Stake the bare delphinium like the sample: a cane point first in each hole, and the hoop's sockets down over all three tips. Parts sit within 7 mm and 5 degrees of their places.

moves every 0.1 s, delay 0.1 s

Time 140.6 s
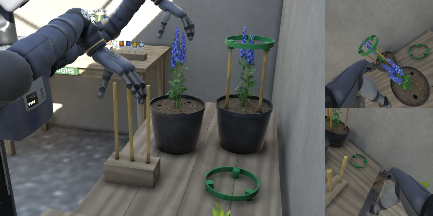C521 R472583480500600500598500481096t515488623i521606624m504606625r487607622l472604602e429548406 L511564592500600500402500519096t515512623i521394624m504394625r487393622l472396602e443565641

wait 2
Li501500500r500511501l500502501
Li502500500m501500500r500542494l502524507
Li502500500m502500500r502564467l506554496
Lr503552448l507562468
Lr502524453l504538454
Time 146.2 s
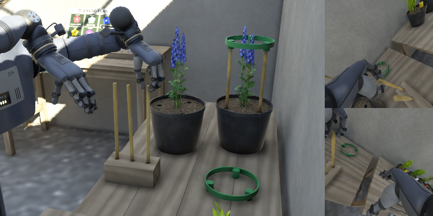C521 R443583466500600500592500462096t515488623i521606624m504606625r487607622l472604602e386548402 L488588514500600500414500552018t515470624i524438626m506437625r490460566l478461560e464567604

L498505500t500497500i500506500m500505500
Lt500497500i500506500m500505500
R500500500 Lt500497500i500506499m500505500
Lt500496500i500505499m500505500
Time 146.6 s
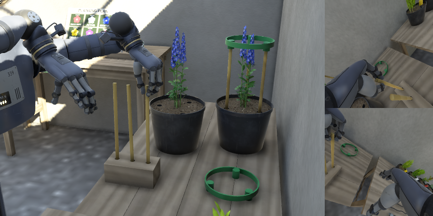C521 R443583466500600500592500461096t515488623i521606624m504606625r487607622l472604602e386548402 L488591514500600500414500552007t515466624i524445626m506443625r490460566l478461560e464569604

Lt499500500i500501500m500501500
L500498500t500496499i499502500m500501499r500500499l501500499
L499486499t501491497i498503499m499503498r500500497l501500497
L499471498500501500500
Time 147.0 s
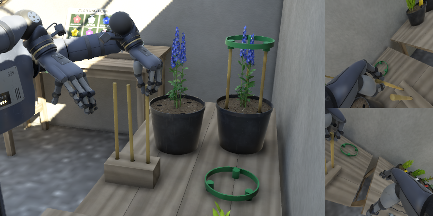C521 R443583466500600500592500462096t515488623i521606624m504606625r487607622l472604602e386548402 L488589514500600500414500552005t515466624i524447626m506445625r490460565l479461559e464568604

L499458498t501491497i499505498m500505498r500500497l501500497
L500450500500501500500m500505498r500500497l501500497e499475490
L504447504500502500500r500500497e497473492
L509448510500502500500t500493498r500500497l500500498
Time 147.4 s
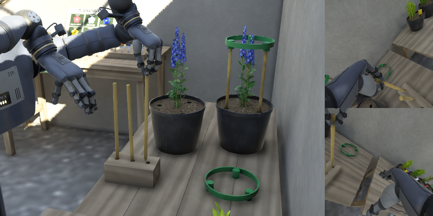C521 R443583466500600500592500461096t515488623i521606624m504606625r487607622l472604602e386548402 L488572514500600500415500553003t516464624i524448625m506445625r490460562l479461556e464561600

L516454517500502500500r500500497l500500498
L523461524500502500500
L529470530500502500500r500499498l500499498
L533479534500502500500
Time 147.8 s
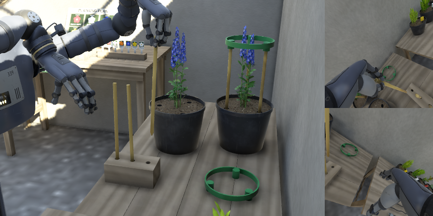C521 R443583466500600500592500462096t515488623i521606624m504606625r487607622l472604602e386548402 L496553522500600500417500556003t516464624i524448625m506445625r490460559l479461553e463553599

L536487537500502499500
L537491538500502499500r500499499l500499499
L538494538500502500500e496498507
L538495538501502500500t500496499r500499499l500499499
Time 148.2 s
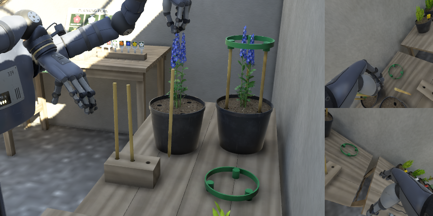C521 R443583466500600500592500462096t515488623i521606624m504606625r487607622l472604602e386548402 L514547540499600499419500559000t515460623i523451624m506449623r490459557l478459552e461552603

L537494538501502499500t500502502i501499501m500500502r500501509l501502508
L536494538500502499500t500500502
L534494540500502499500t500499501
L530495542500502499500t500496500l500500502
